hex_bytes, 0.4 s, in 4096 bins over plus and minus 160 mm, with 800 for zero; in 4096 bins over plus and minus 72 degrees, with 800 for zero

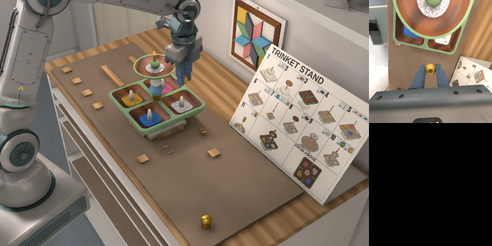R -1 745 1073, 1 100 0, 63 0 78, 22. Base. Camera 995, 0 65 76, 100 0 0

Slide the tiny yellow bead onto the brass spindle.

BCA8885BB7FE7FE734FE8800800800
